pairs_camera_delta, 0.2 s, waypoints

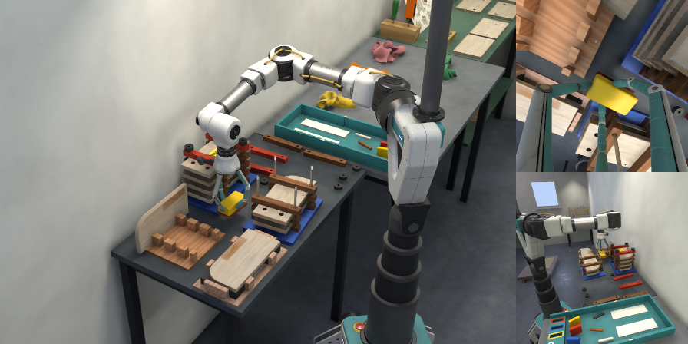R -98 107 2205, 0 82 57, 55 -47 69, 47, tips 0 -27 197, 27 16 199, -27 16 199. Base. Camera 1437, 0 -82 -57

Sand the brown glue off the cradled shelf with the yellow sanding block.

position x=+1 y=-48 z=-39 rotation rx=-0.2 ry=+0.4 rz=-0.4 grip=-15 thumb thumb_x=+0 thumb_y=+37 thumb_z=-14 index index_x=-53 index_y=-30 index_z=-27 middle middle_x=+53 middle_y=-30 middle_z=-27 | base forward=+0 left=-1 turn_left=+0.0
